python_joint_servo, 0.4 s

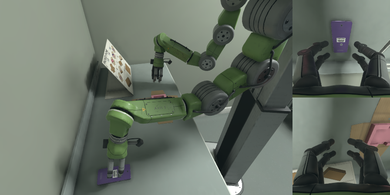R joints 10 2 2 112 72 -145 -52, 451 -202 70, 11 21 -97, -30 94 17, 32, tips 18 -24 146, 18 24 146, -18 24 146, -18 -23 146. L joints 26 -2 51 52 31 -103 -65, 546 433 73, 23 15 -96, -32 94 7, 64, tips 18 40 147, 18 -40 146, -18 -39 146, -18 40 146. Torso joints 816. Base. Camera 346 709 643, 15 -76 -63, -99 -15 -5
right.servo_j([0.167, 0.038, 0.043, 1.957, 1.257, -2.536, -0.915])
right.gripper.move(0.032)
right.move_thumb(0.018, -0.024, 0.146)
right.move_index(0.018, 0.024, 0.146)
right.move_middle(-0.018, 0.024, 0.146)
right.move_ring(-0.018, -0.023, 0.146)
left.servo_j([0.453, -0.030, 0.887, 0.914, 0.533, -1.806, -1.143])
left.gripper.move(0.064)
left.move_thumb(0.018, 0.040, 0.147)
left.move_index(0.018, -0.040, 0.146)
left.move_middle(-0.018, -0.039, 0.146)
left.move_ring(-0.018, 0.040, 0.146)
torso.move(0.816)
base.move(0.000, 0.000, 0.000)

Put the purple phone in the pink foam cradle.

right.servo_j([0.165, 0.043, 0.042, 1.952, 1.255, -2.534, -0.915])
right.move_thumb(0.018, -0.024, 0.147)
right.move_ring(-0.018, -0.024, 0.146)
left.servo_j([0.463, 0.207, 0.739, 0.686, 0.546, -1.799, -1.153])
left.gripper.move(0.052)
left.move_thumb(0.018, 0.034, 0.146)
left.move_index(0.018, -0.031, 0.145)
left.move_middle(-0.018, -0.030, 0.145)
left.move_ring(-0.018, 0.031, 0.145)
